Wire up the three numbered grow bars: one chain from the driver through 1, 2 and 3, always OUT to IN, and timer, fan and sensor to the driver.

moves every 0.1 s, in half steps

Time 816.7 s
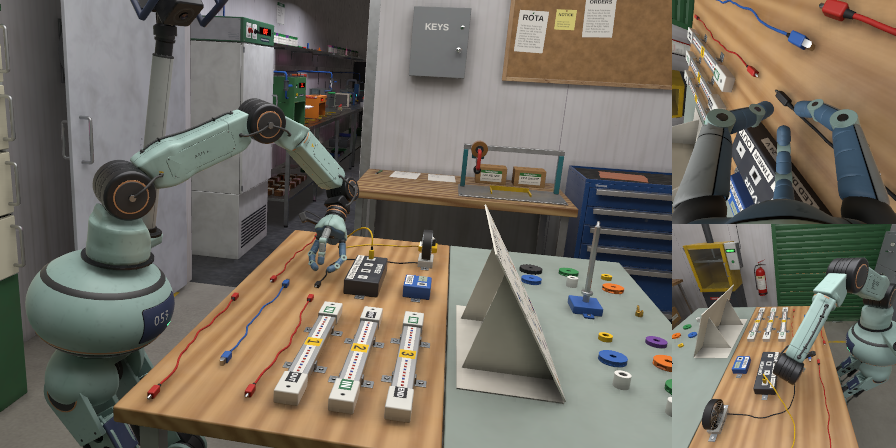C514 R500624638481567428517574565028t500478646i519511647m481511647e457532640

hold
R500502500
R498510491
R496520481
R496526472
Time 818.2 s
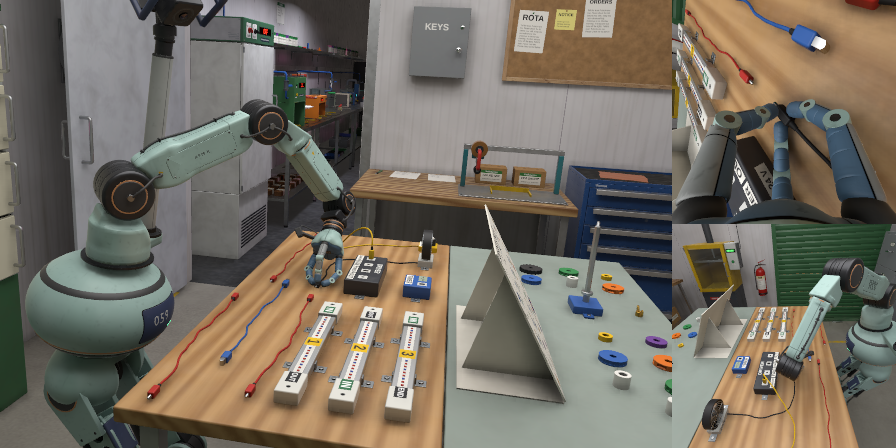C514 R499633630482567428516574565014t500485647i514504646m486503646e459532637

Rt500505500i496502501m504502501
Rt500505500i499505501m500504501
Rt500502499i497503500m503503500
Rt500507496i490499495m510499495
Rt500512493i483495491m517495491
Rt500514492i481494489m519494489
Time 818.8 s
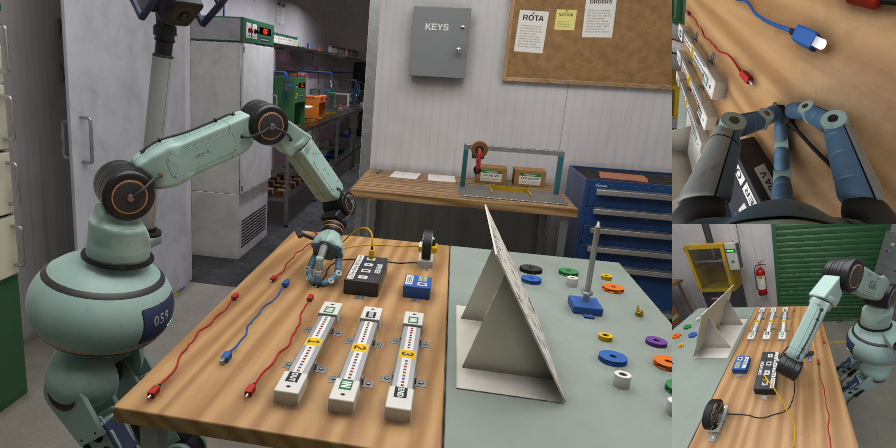C514 R498633629482567428516574565008t500489646i512503645m488502645e459532637

Ri482494490m518494490
Rt500512493
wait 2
R500482500502500499500
R500456500507500498500
R500434500522500495500t500508496i482494489m518493489
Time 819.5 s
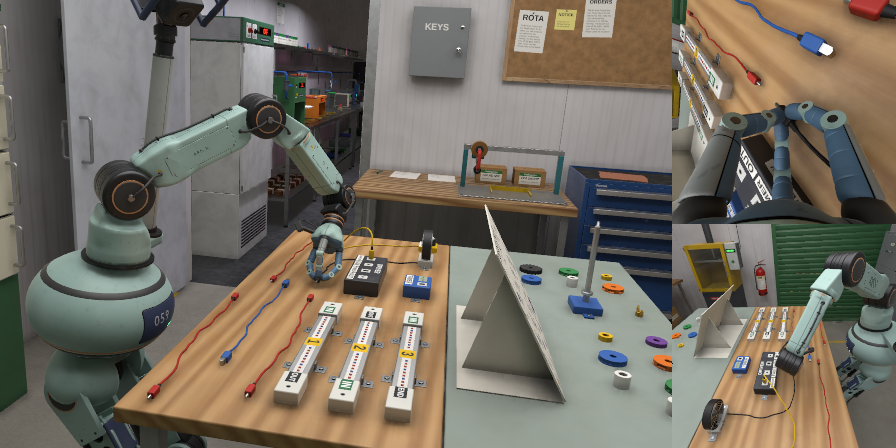C514 R498627629483570431517571568005t500493643i512503645m489503645e457528636

R502424499537500492500
R508426500546500490500
R516432504552500488500
R525444508554500488500t500507497i481493489m519493489
R533456510552498490500
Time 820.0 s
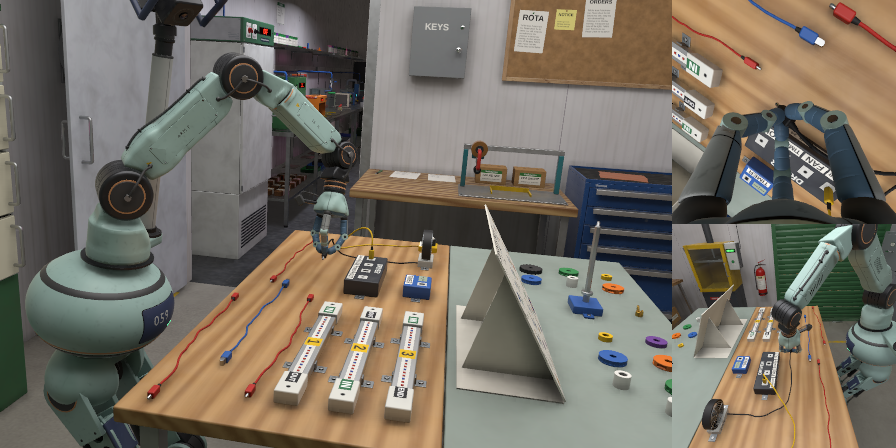C514 R503610631491595469521532592005t500493644i512503645m489503645e445504619

R540466514554498488500
R541476516554500488500
R545484517554500488500t500506496i480494488m520494488
R549492518552500488500
R551498520552500488500
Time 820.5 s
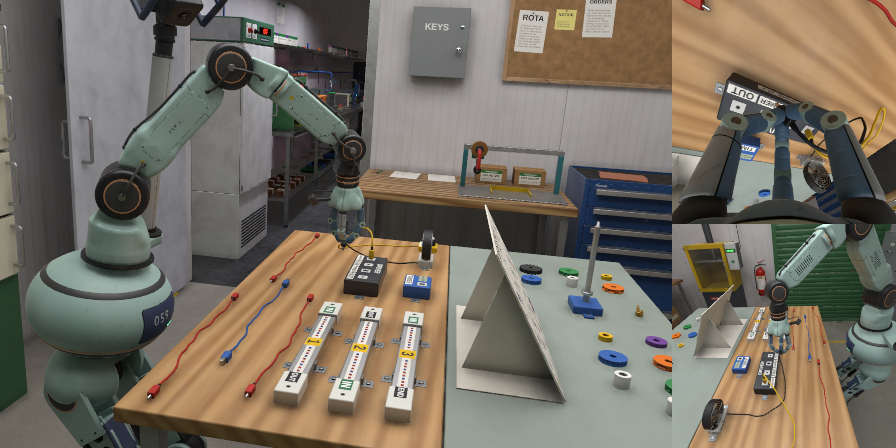C514 R515605638502598518521482596005t500493644i512503645m489503645e442499607

R553502521552500488500t500506497
R555506521552498488500
R556508522548498489500t500505498
R551518520539500491500
R542532520533500491500m521494487
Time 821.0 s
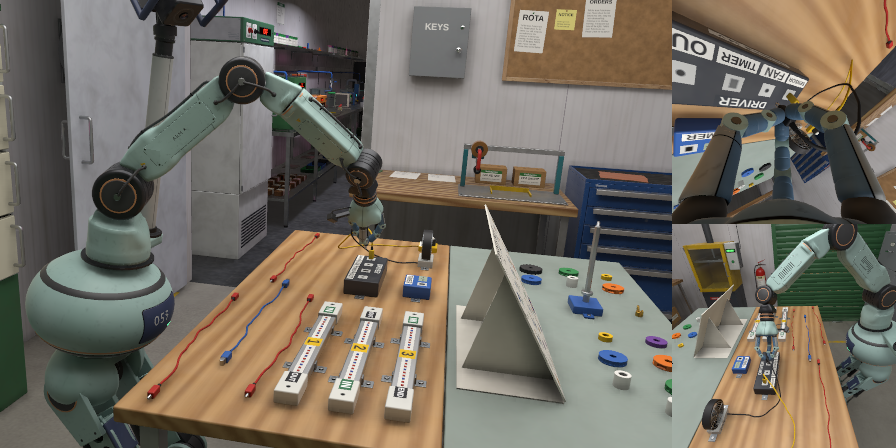C514 R530607644511582556517443580005t500492644i512503645m489503645e450506600

R523540514519500496500
R507538506i479494488
R500524502
hold
R498502501
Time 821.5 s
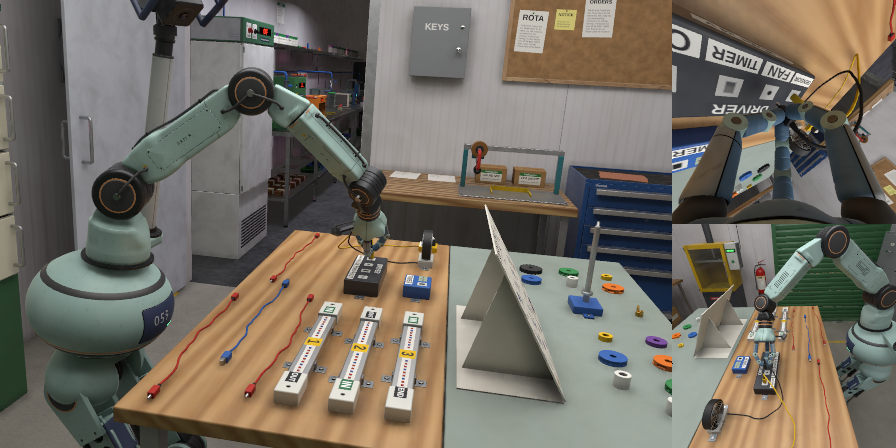C514 R532613646512579561516438577005t500492644i512503645m489503645e456512600

hold
hold
R500500500t500504498
R500506500i478495487m522494487
R500514500498498500500
R500518500496498499500m521495487
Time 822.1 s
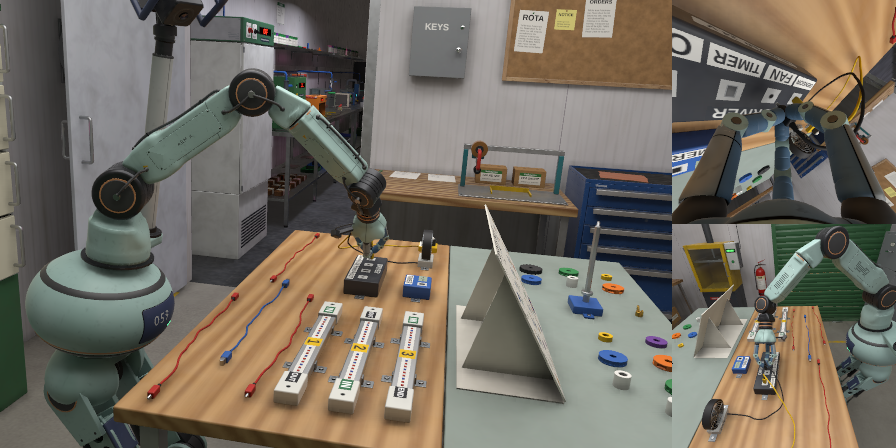C514 R532615646511579560515439578005t500492644i512504645m489503645e456512600

R500518500i479495488
R498516500
R498512500
R500510500
R500508500
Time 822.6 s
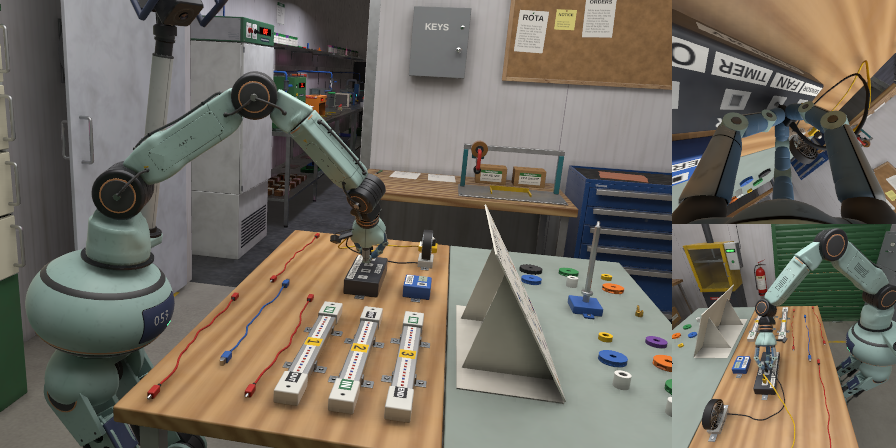C514 R532618646511580559515440578005t500493644i512504645m489504645e458514600

R500506500t500503499
hold
hold
Ri479495488m522495487
hold
R501512502t500507496i472492481m528492481
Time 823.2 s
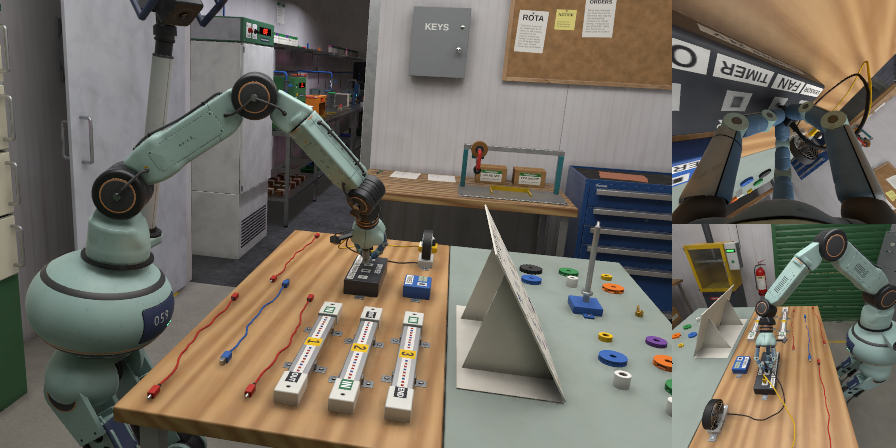C514 R531619646512580559515440578005t500493644i512504645m489504645e458514600

R501524502t500508495i471491479m529491479
R500528502t500508496
Rt500506497i472491481m528491480
R501512502
R501506502t500512492i476487484m523487484
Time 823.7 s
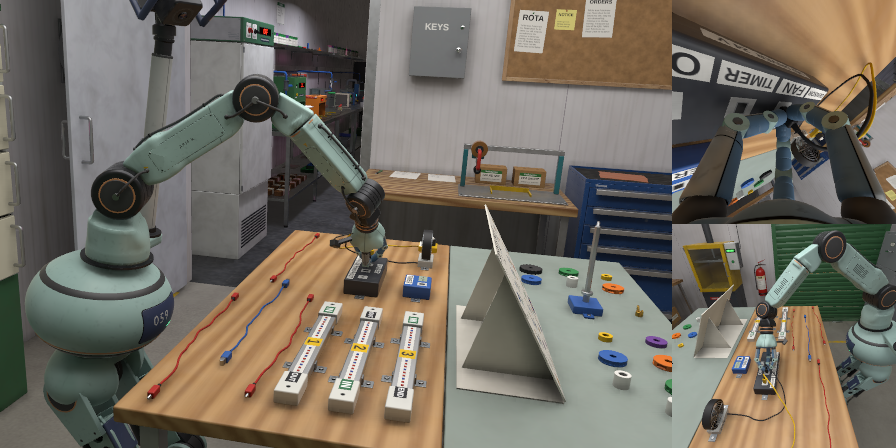C514 R531621645512579560515439578004t500495643i512505645m489505645e459516600

R501502502
hold
Ri475489483
hold
Rm524489483
R501502502
R500498500
R500496500
hold
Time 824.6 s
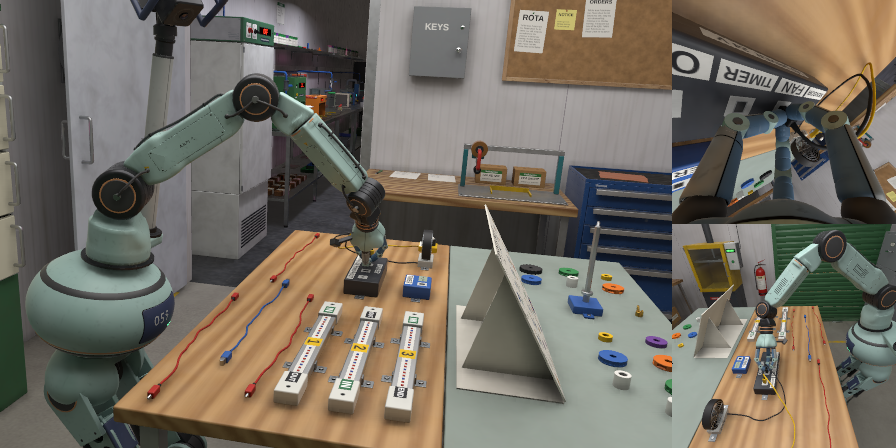C514 R531620645511580559515440578003t500495643i512504645m489504645e458515600

hold
R500500500t500506497i487494493m513494493
R500502500t500501500i499500500m501500500
Rt500498500i502501500m498501500
Rt500496500i503502500m497502500
Rt500489501i506505500m494504500
Rt500485503i507506501m492506501
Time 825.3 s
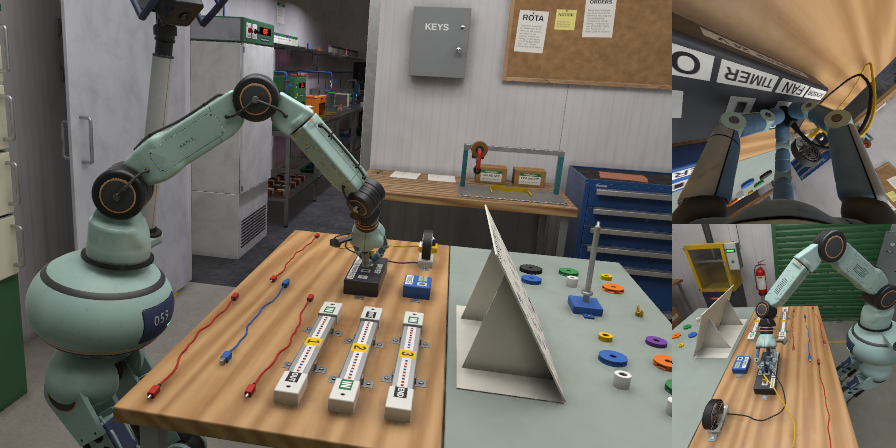C514 R531621645512580559515440578012t500490643i516506645m485506645e458515600

Ri504505501m495505501
Ri501502501
R499498496t500493503
R498482483t500493503
R494462466498500501500t500492503
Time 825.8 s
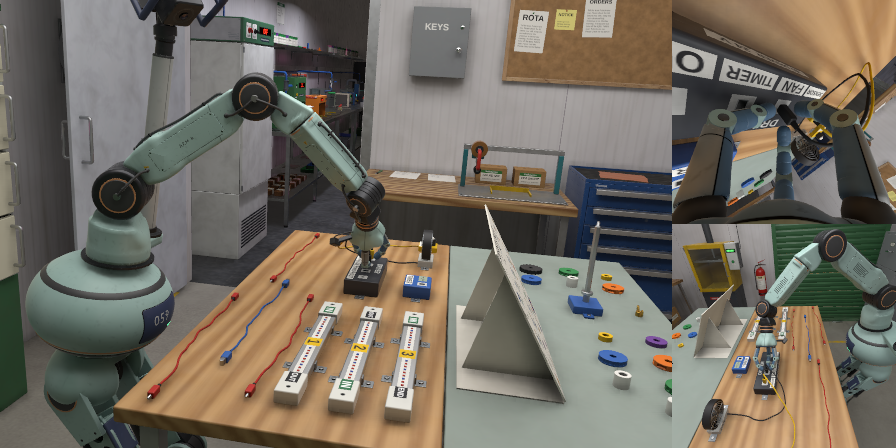C514 R531619644512580559515440578028t500478646i519511647m481511646e458514599

R486446445494500501500t500497501
R478444427489498502500t500501500
R468456410483498502500
R458472401479498503500
R451484394472496504500
